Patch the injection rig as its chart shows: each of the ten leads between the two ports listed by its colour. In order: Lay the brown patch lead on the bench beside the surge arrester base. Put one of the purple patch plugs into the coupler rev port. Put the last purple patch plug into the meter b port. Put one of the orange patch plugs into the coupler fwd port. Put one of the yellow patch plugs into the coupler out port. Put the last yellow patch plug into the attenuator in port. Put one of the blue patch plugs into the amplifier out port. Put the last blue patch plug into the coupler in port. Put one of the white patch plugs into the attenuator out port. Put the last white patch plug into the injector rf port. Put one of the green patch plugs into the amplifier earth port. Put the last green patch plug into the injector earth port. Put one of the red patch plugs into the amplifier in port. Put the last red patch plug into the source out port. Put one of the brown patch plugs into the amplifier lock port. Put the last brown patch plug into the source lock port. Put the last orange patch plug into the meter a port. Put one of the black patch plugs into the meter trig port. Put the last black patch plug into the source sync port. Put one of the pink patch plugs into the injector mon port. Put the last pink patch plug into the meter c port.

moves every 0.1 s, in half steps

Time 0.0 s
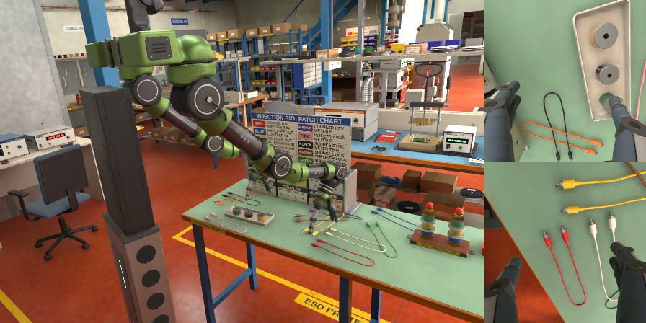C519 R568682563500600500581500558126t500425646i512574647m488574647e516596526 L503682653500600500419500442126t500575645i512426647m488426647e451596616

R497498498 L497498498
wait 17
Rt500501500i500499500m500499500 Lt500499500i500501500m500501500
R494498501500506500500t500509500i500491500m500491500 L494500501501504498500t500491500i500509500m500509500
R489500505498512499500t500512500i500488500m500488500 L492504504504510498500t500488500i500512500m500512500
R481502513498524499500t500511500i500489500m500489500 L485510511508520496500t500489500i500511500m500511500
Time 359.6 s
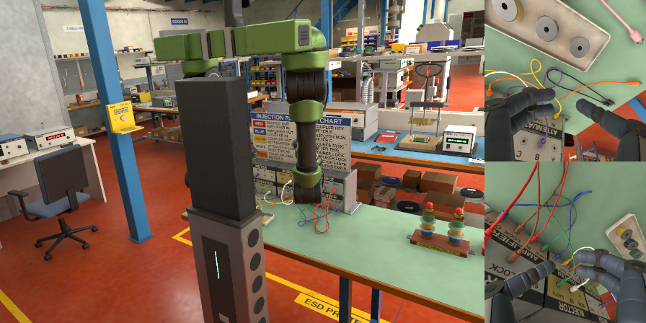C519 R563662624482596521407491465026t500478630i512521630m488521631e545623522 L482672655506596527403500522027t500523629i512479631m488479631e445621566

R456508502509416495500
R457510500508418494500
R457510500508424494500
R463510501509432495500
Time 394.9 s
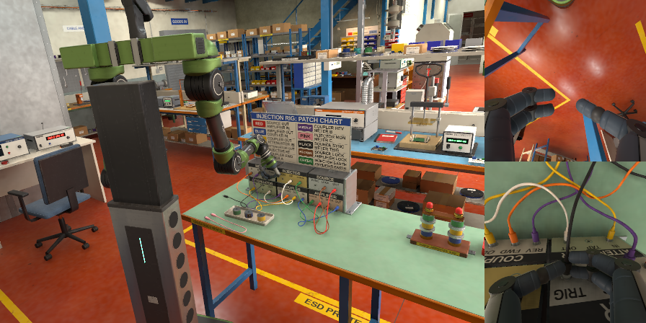C519 R522676683502597524415489551004t500492626i512512630m488513631e471618600 L358672686498596527400500492027t500523629i512479631m488479631e349621590

hold
Rt500516488i500485491m500483489
Rt500505496i500494496m500493494
R497498499t500491502i500505500m500504498
Rt500486503i500509501m500509499
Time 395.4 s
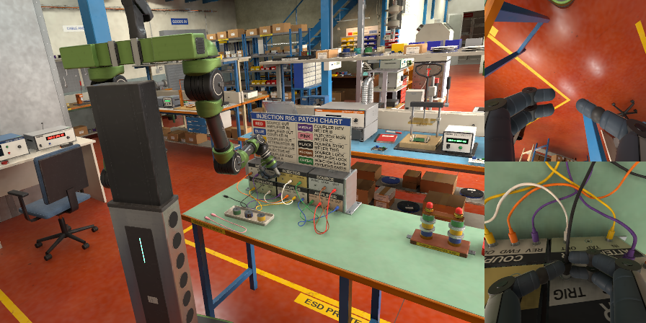C519 R522675683502597524415489551006t500490626i512513630m488513630e471618600 L358672686498596527400500492027t500523629i512479631m488479631e349621590

Rt500485504i500510501m500510500
Ri500507501m500507501
Rt500497501i500503500
hold
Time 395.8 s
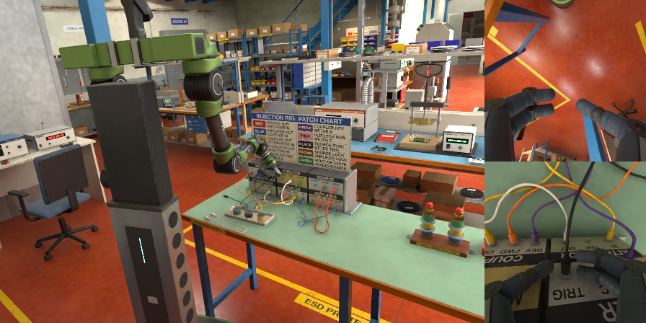C519 R521675683502597524415489551028t500477630i512522631m488522630e471618599 L357672686498596527400500492027t500523629i512479631m488479631e349621590

hold
R499498498
hold
R499496498
R499492498
R499484496
R492470490
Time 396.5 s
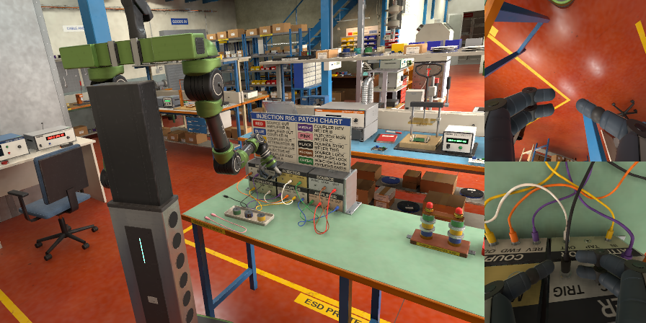C519 R521674683502597524415489551028t500477630i512522630m488522630e471618599 L358672686498596527400500492027t500523629i512479631m488479631e349621590

R483456478
R463444469500494500500
R437438463502482499500
R408440476501464497500
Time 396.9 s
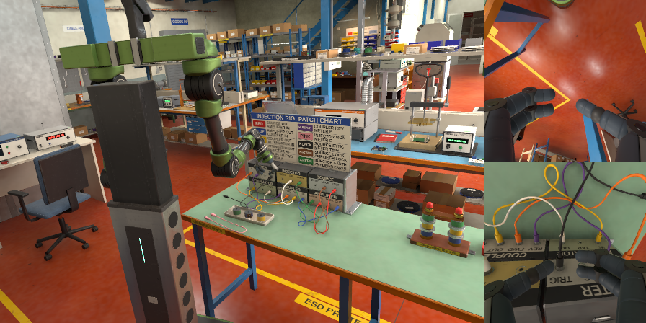C519 R515665679501597524412490547028t500477630i512522630m488522630e469619595 L358672686498596527400500492027t500523629i512479631m488479631e349621590

R386454497503444497500
R374470523505428496500
R372486539505420496500
R373500549507418495500
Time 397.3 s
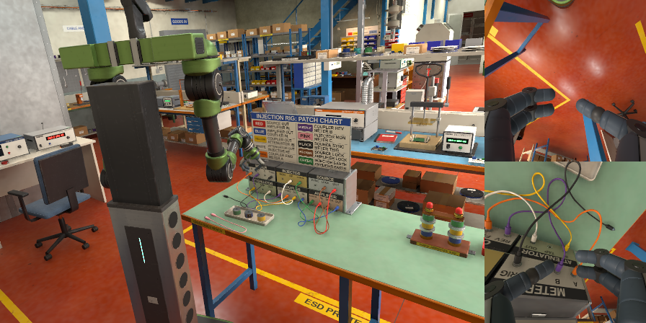C519 R495661682494597525401491510028t500477630i512522630m488522630e463621587 L357672686498596527400500492027t500523629i512479631m488479631e349621590

R375510555507418495500
R379526553507416495500
R381544553507416495500
R386566549507418495500
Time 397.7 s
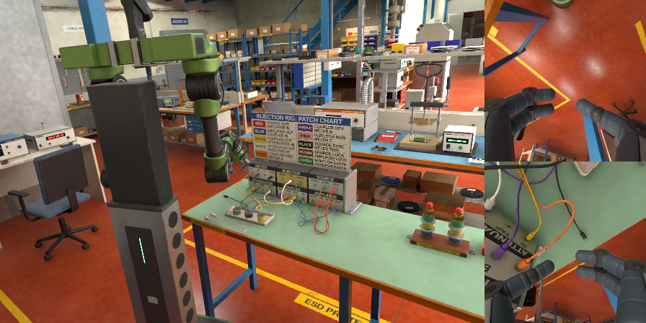C519 R475665691486596523407495463028t500477630i512522630m488522630e461622586 L357672686498596527400500492027t500523629i512479631m488479631e349621590

R393590544507422495500
R405606537505430496500
R421616529505440496500
R444610521505456496500
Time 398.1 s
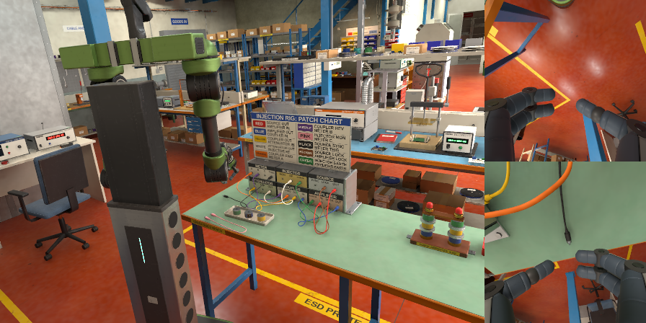C519 R460682698480596519428499431028t500477630i512522630m488522630e459621588 L357672686498596527400500492027t500523629i512479631m488479631e349621590

R466600511504472499500
R484582504
R494560500
R499536498
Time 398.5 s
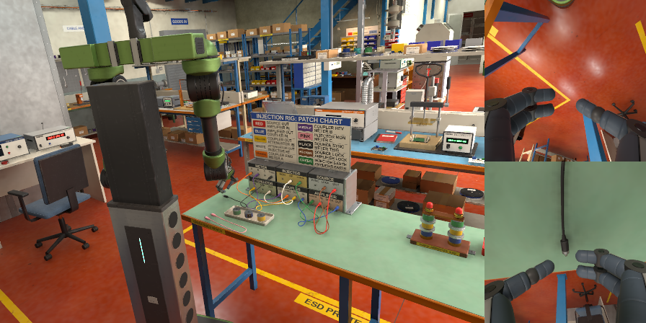C519 R456695699479596518434500424028t500477630i512522630m488522630e459621592 L357672686498596527400500492027t500523629i512479631m488479631e349621590

hold
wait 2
R499500498
R499500498
R499502498
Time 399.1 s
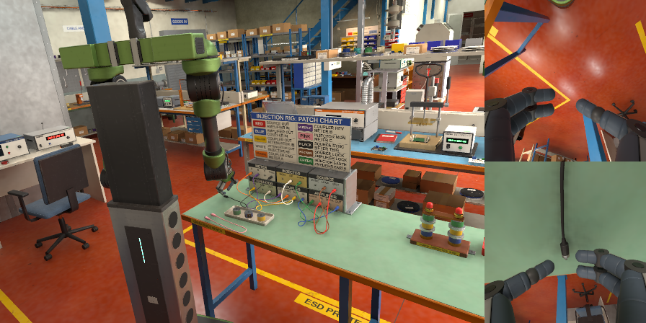C519 R456697699479596518434500425028t500477630i512522630m488522630e459621592 L357672686498596527400500492027t500523629i512479631m488479631e349621590

R499510498
R501522497
R501536497
R500544496
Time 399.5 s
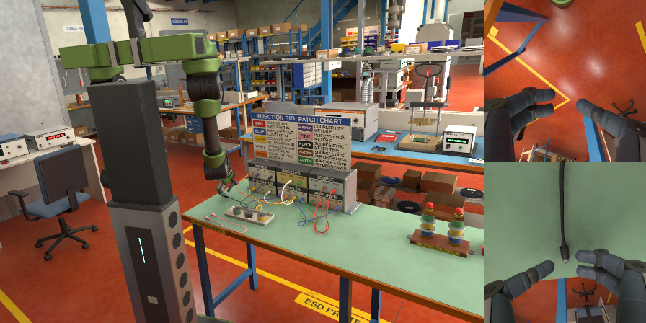C519 R456700699479596518434500425028t500477630i512522630m488522630e459620593 L357672686498596527400500492027t500523629i512479631m488479631e349621590

R501540497
R499530498
hold
hold
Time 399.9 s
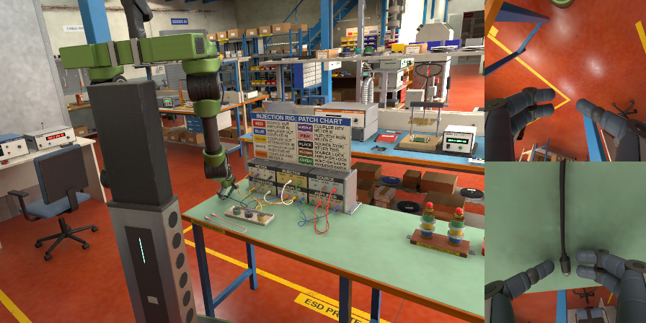C519 R456705699479596518434500425027t500477630i512522630m488522630e459620595 L357672686498596527400500492027t500523629i512479631m488479631e349621590

Ri500500501
hold
Rt500501500i500500502
hold
Rt500505500i500496501m500495500
Rt500505500
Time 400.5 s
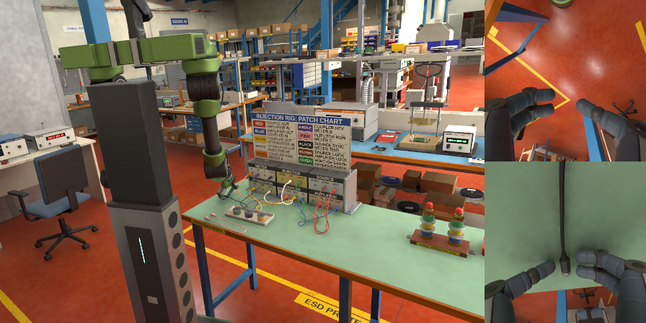C519 R456705699479596518434500425023t500480630i512520630m488520630e459620595 L357672686498596527400500492027t500523629i512479631m488479631e349621590

Rt500505500i500496501
Rt500505500i500496501m500495500
Rt500505500i500496501m500495500
Rt500505500i500496501m500495500
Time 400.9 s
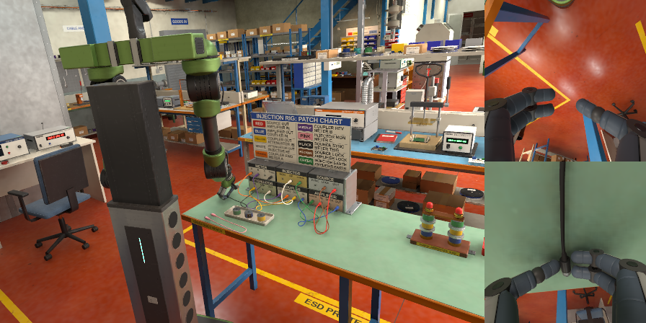C519 R456705699479596518434500425012t500486629i512515629m488514630e459620595 L357672686498596527400500492027t500523629i512479631m488479631e349621590

Rt500505500i500496501m500495500
Rt500503500i500496501m500495500
Rt500501500i500501501m500499500
R500504496t500509494i500495498m500493496
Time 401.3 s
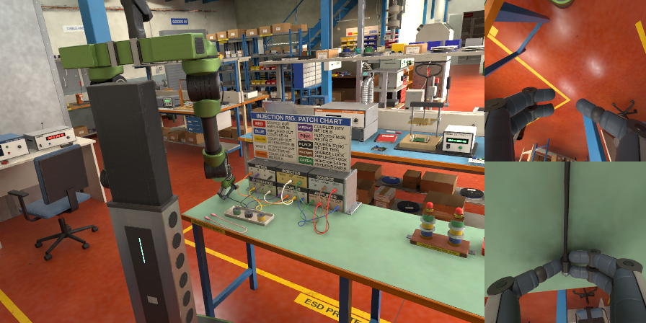C519 R456705699479596518434500425008t500487630i512513630m488512631e459620595 L357672686498596527400500492027t500523629i512479631m488479631e349621590

Rt500517486i500489493m500487491
Rt500522481i500484490m500482488
Rt500519484m500482487
Rt500518487i500483491m500482488
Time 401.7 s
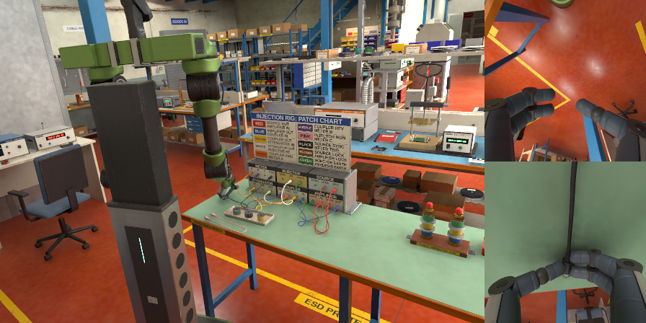C519 R456705699479596518434500425004t500492625i512513629m488513631e459620595 L357672686498596527400500492027t500523629i512479631m488479631e349621590

hold
hold
hold
hold
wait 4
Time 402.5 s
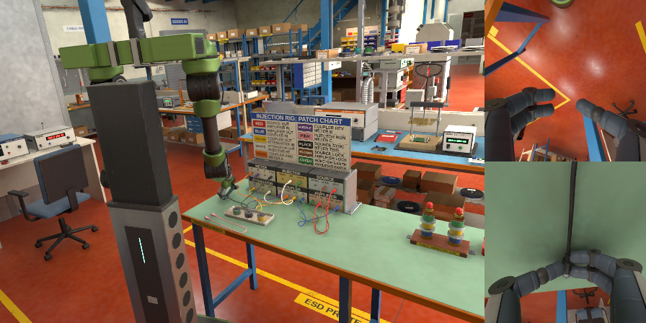C519 R456705699479596518434500425004t500492625i512513629m488513631e459620595 L357672686498596527400500492027t500523629i512479631m488479631e349621590

hold
hold
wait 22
R500502496
R500492496
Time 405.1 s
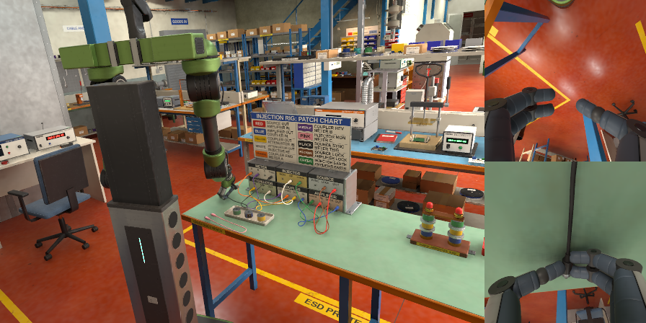C519 R456705699479596518434500425004t500492625i512513629m488513631e459620595 L357672686498596527400500492027t500523629i512479631m488479631e349621590

R500480496
R500458496t500516488i500485491m500482489
R504434494502502499500t500514491i500487493m500485491
R512408487500506500500t500512493i500488494m500486492
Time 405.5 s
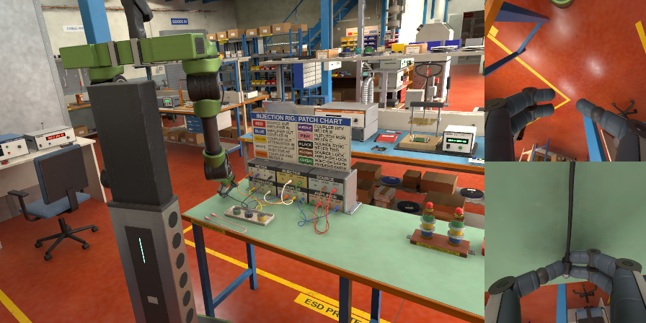C519 R457700699479596518434500425004t500492626i512513630m488512631e459620593 L357672686498596527400500492027t500523629i512479631m488479631e349621590

R523390476500512500500t500514491i500487493m500485491
R538376465499518503500t500516488i500485491m500483489
R553372453499524503500t500518486i500483489m500481487
R568374443500530504500
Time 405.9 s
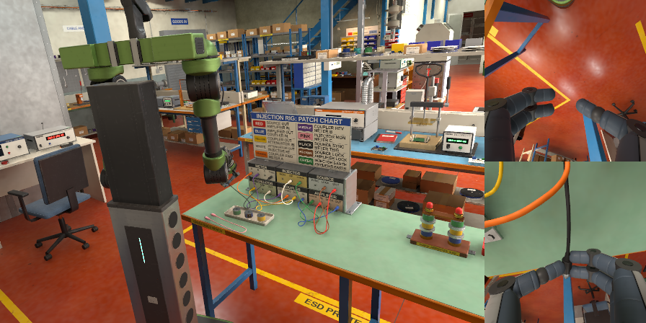C519 R462681694480596520428499431004t500492626i512513630m488513631e459622584 L357672686498596527400500492027t500523629i512479631m488479631e349621590

R582382433500534504500
R594398427500538504500m500481488
R607414420497542503500
R617436418497544503500
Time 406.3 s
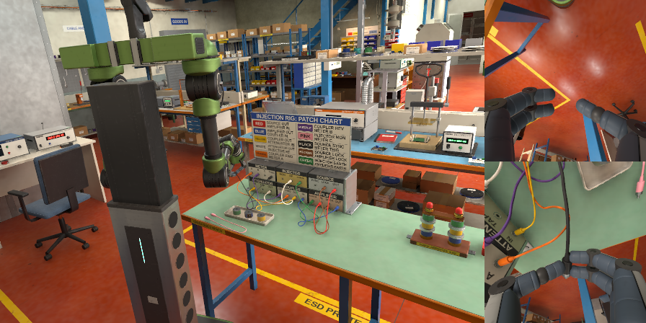C519 R476664683482595524415497447004t500492626i512513630m488513631e460623576 L357672686498596527400500492027t500523629i512479631m488479631e349621590

R624452416497546503500
R630470414497546503500
R632482413496548501500
R634492412496548501500
